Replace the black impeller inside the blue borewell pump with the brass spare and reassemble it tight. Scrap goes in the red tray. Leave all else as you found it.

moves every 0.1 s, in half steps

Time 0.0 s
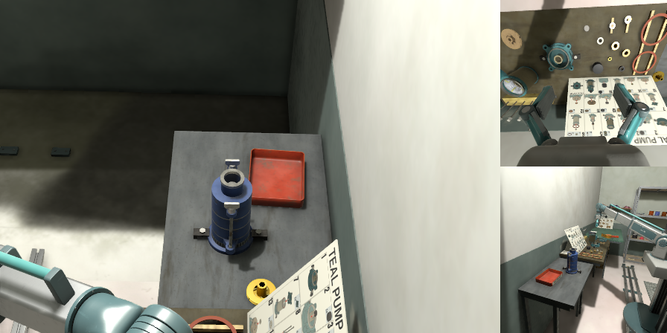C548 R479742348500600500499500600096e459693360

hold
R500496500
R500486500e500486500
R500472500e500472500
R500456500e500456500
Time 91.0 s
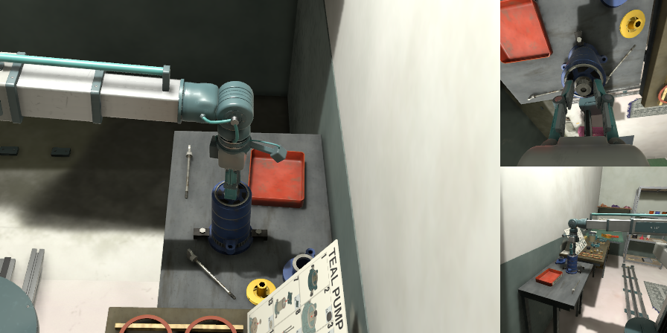C548 R501779492500600500484500401034e476720492

R500500500500528500500
R500500500500558500500
R500500500500590500500
R500500500500610500500
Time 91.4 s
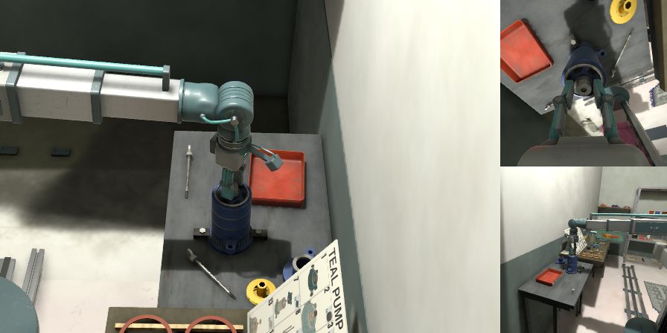C548 R501779492500600500449500414034e476720492

R500500500500622500500
R500500500500626500500
R500500500500626500500
R500500500500626500500
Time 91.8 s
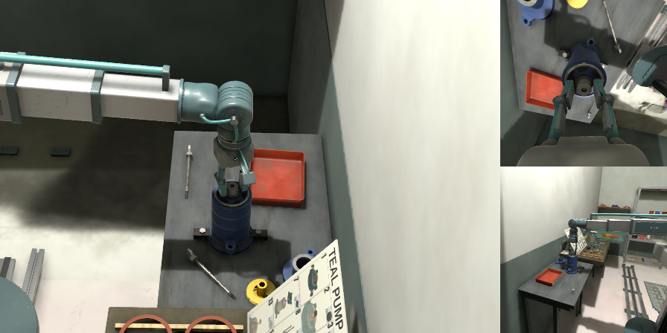C548 R501779492500600500404500473034e476720492

R500500500500628500500
R500500500500628500500
R500500500502628501500
R500500500502626501500
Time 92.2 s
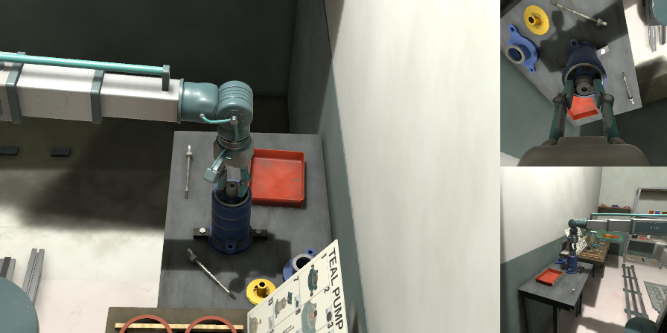C548 R501779492500600500413500549034e476720492

R500500500500628500500
R500500500500628500500
R500500500500628500500
R500500500500626500500
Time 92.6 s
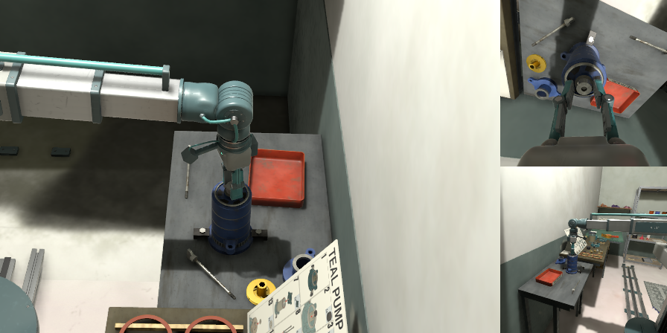C548 R501779492500600500473500596034e476720492

R500500500500626500500
R500500500500628500500
R500500500500628500500
R500500500500628500500
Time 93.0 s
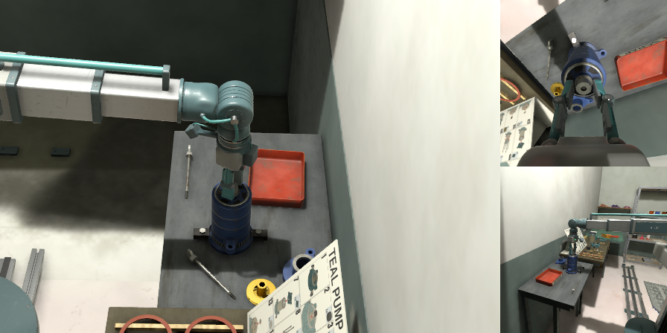C548 R501779492500600500539500592034e476720492

R500500500500628500500
R500500500500628500500
R500500500500626500500
R500500500500626500500
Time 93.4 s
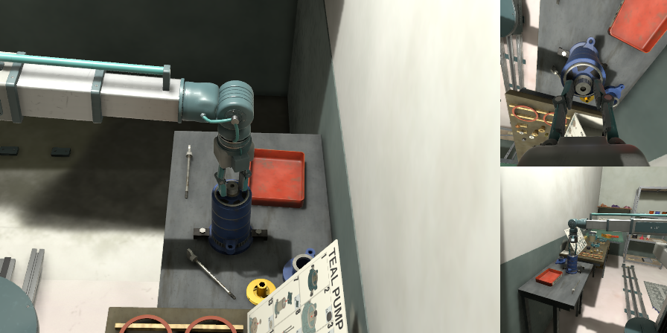C548 R501779492500600499596500529034e476720492

R500500500500626500500
R500500500500628500500
R500500500500628500500
R500500500501628498500
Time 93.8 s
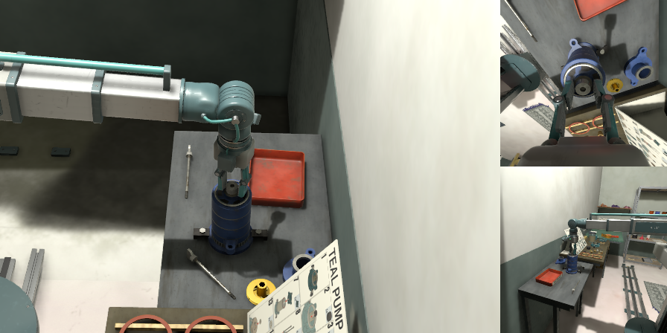C548 R501779492499600500588500453034e476720492

R500500500501628498500
R500500500500624500500
R500500500500612500500
R500500500500594500500
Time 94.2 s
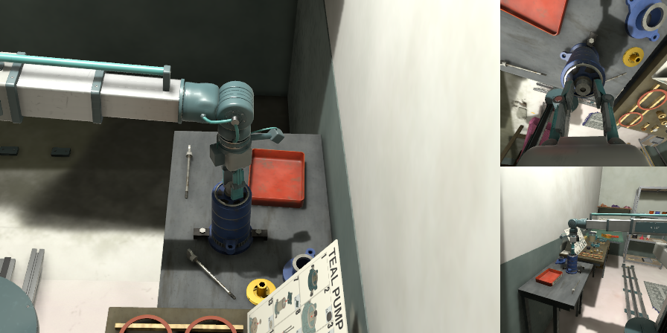C548 R501779492500600500534500406034e476720492

R499500502500560500500
hold
R500500500
R500500500500502500466
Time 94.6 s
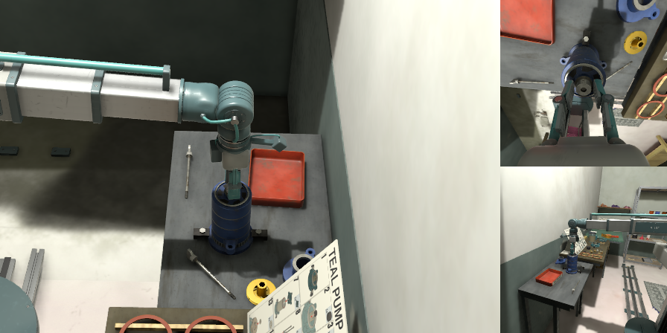C548 R501779492500600500516500401034e476720492

R500500500500500500500
hold
R500500500
hold
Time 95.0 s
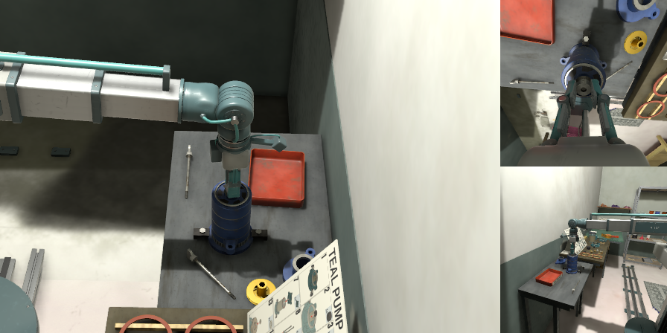C548 R501779492500600500516500401024e476720492

hold
R500500500500494500500
R500500500500472500500
R500500500500442500500
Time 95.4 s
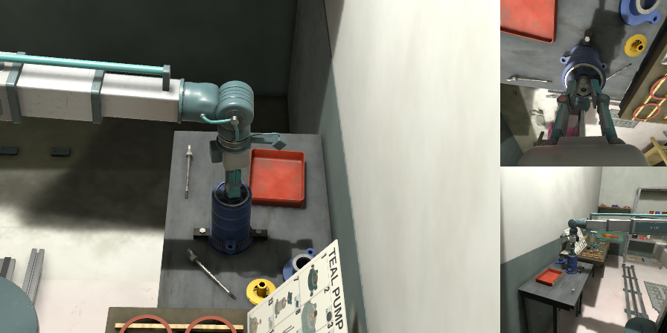C548 R501779492500600500525500403024e476720492

R500500500500412500500
R500500500500390500500
R501500498500378500500
R501500498500374500500
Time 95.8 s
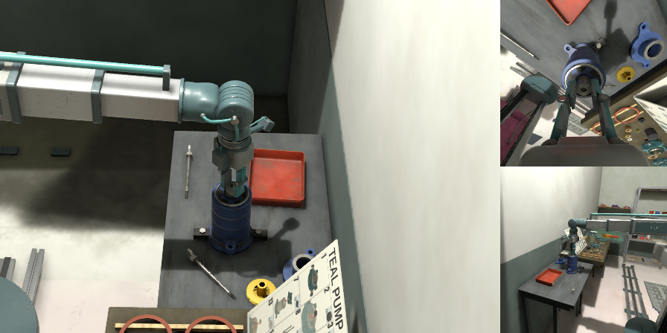C548 R501779492500600500579500439024e476720492

R501500498500372500500
R501500498500372500500
R501500498500372500500
R501500498500372500500
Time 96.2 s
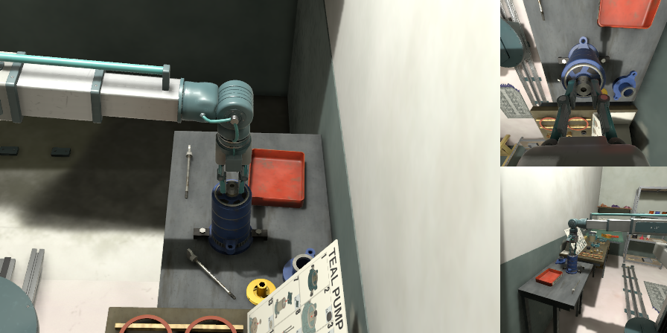C548 R501779492500600500599500513024e476720492

R501500498500372500500
R501500498500374500500
R501500498500374500500
R503500499500372500500
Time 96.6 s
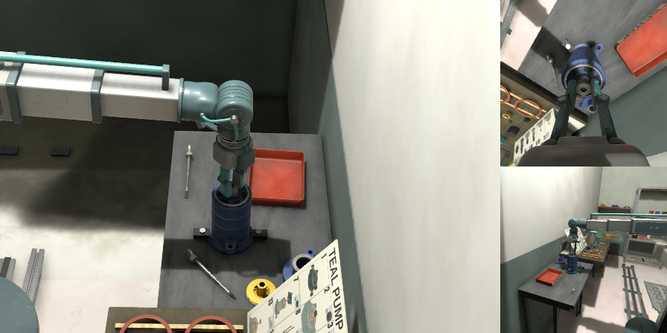C548 R500779492500600500569500572024e476720492

R503500499500372500500
R503500499500372500500
R503500499500372500500
R503500499500372500500
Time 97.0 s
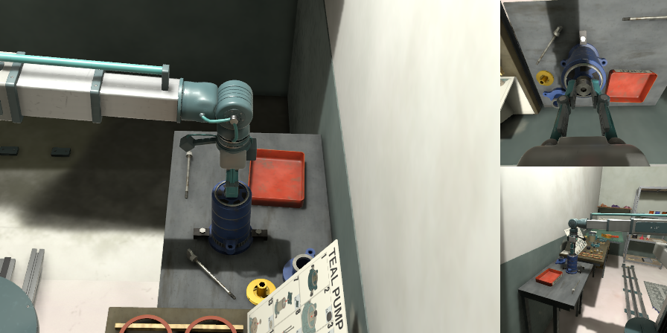C548 R500779492500600500488500599024e476720492

R503500499500372500500
R503498499500374500500
R503498499500374500500
R503498499500372500500
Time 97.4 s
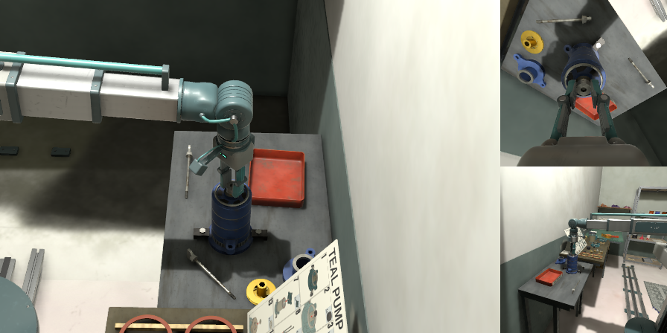C548 R500779492500600500422500563024e476720492

R503498499500372500500
R502498501500372500500
R502496501500372500500
R502496501500372500500
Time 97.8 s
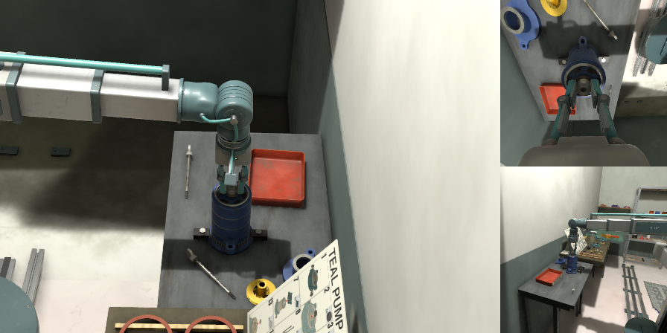C548 R501779492500600500400500499024e476720492

R502494501500372500500
R502494501500374500500
R502494501500374500500
R500492500500376500500
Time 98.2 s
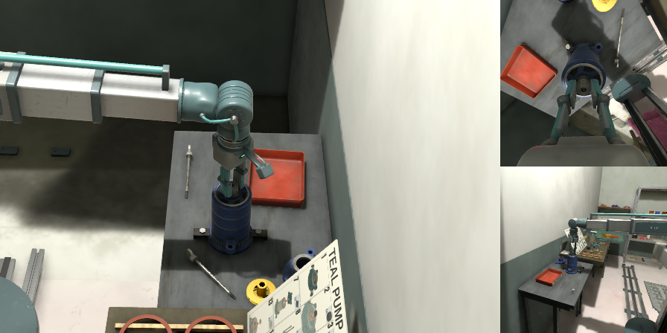C548 R501779492500600500436500423024e476720492

R500492500500388500500
R500492500500406500500
R500490500500440500500
R500490500500470500500
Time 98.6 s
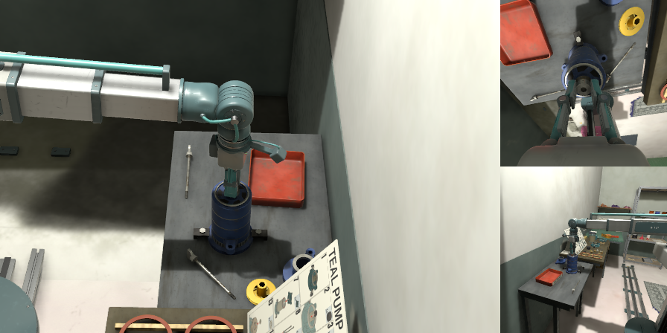C548 R501779492500600500483500401024e476720492

hold
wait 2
R500496500500500500510
R500498500500506500500
R500500500500528500500
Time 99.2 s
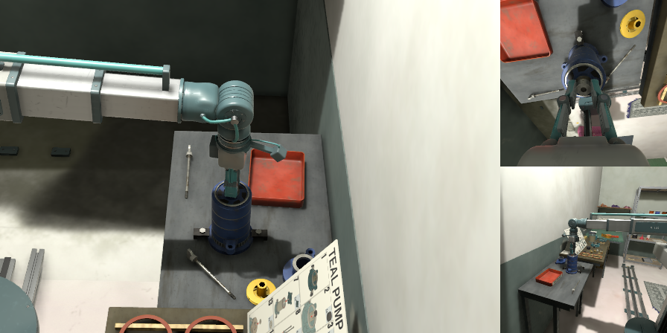C548 R501779492500600500484500401024e476720492

R500500500500558500500
R500500500500590500500
R500500500500610500500
R500500500499622502500
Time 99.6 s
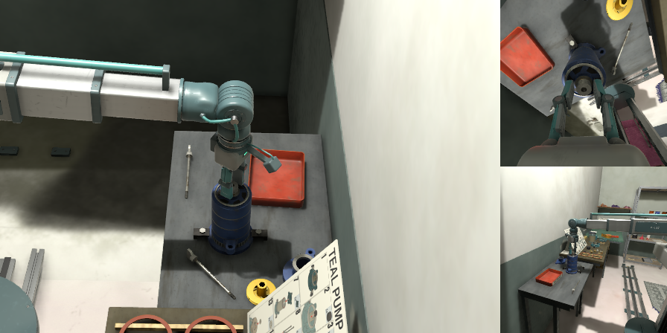C548 R501778492500600500441501419034e476720492

R500500500499626502500
R500500500500628500500
R500500500500628500500
R498500499500628500500
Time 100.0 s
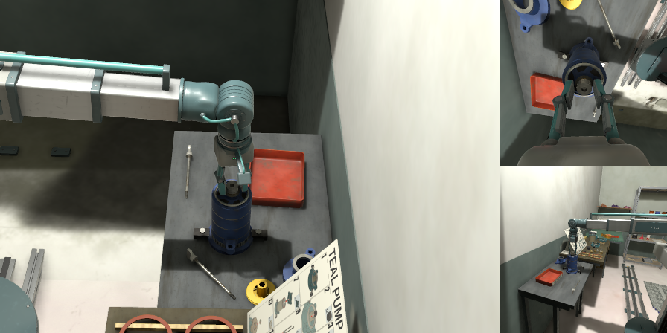C548 R501778492500600500401500483034e476720492

R500500500500628500500
R500500500500626500500
R500500500500626500500
R500500500500628500500
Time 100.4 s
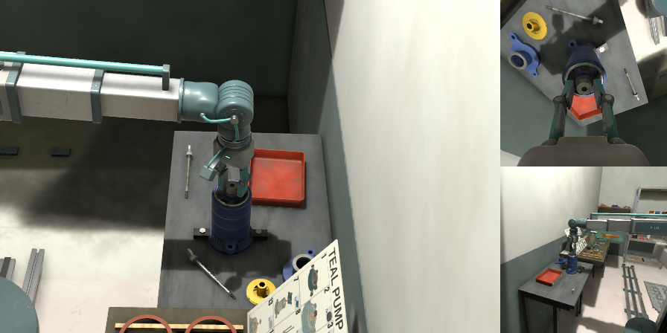C548 R501778492500600500418500557034e476720492

R500500500500628500500
R500500500500628500500
R500500500500626500500
R500500500500628500500
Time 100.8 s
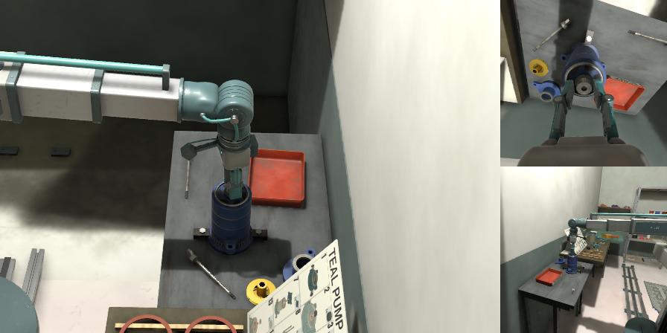C548 R501779492500600500482500598034e476720492

R500500500500628500500
R500500500500628500500
R500500500500626500500
R500500500500626500500
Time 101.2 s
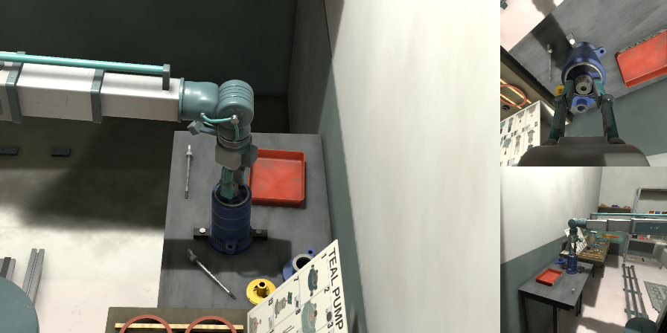C548 R501779492500600500556500583034e476720492

R500500500500628500500
R500500500500628500500
R500500500500628500500
R500500500500626500500
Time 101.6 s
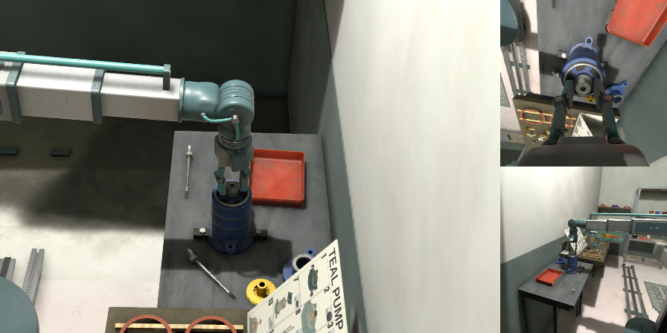C548 R501779492500600500598500519034e476720492

R500500500500628500500
R500500500500628500500
R500500500500628500500
R500500500500626500500
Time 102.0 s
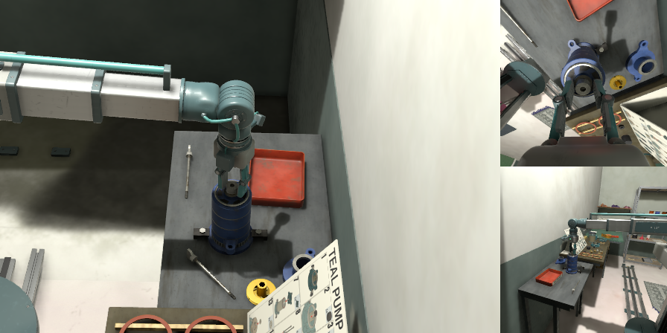C548 R501779492499600500583500444034e476720492

R500500500500624500500
R500500500500612500500
R500500500498594499500
R500500500498560499500
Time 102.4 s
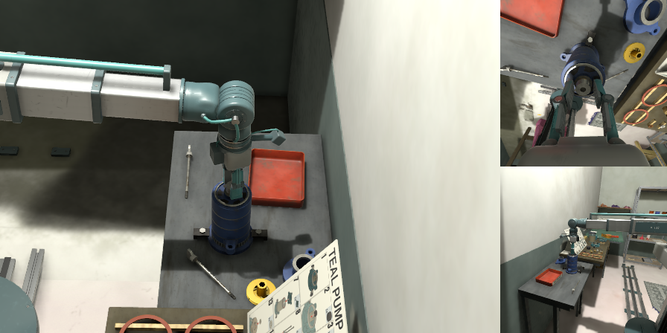C548 R501779492500600500528500404034e476720492

hold
hold
R500500500500502500466
hold
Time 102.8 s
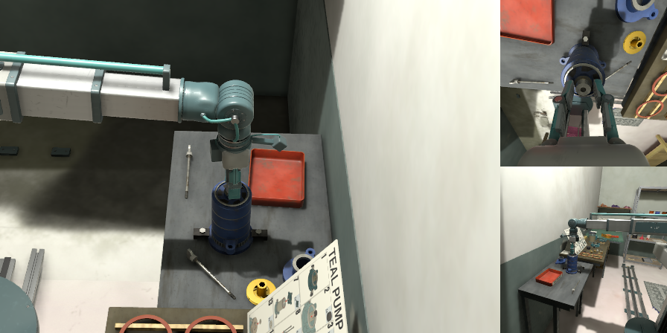C548 R501779492500600500516500401034e476720492

hold
hold
hold
hold
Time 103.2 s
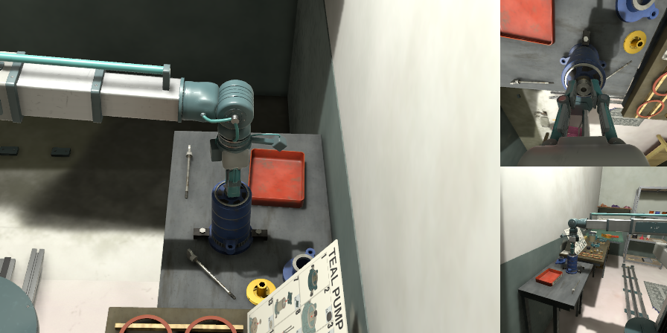C548 R501779492500600500515500401024e476720492

hold
hold
R500500500500494500500
R500500500500472500500
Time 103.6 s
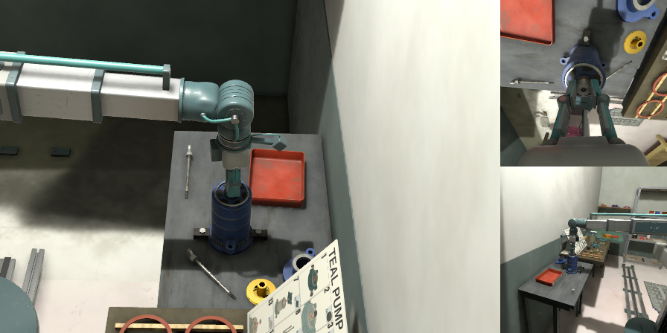C548 R501779492500600500516500401024e476720492

R500500500500444500500
R500500500500416500500
R500500500500396500500
R501500498500384500500
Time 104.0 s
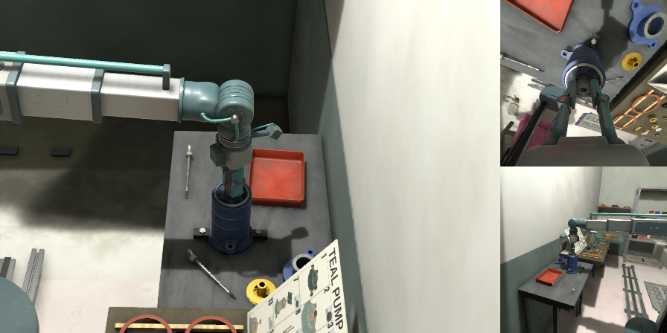C548 R501779492500600500557500418023e476720492

R501500498500380500500
R501500498500380500500
R501500498500380500500
R501498498500380500500
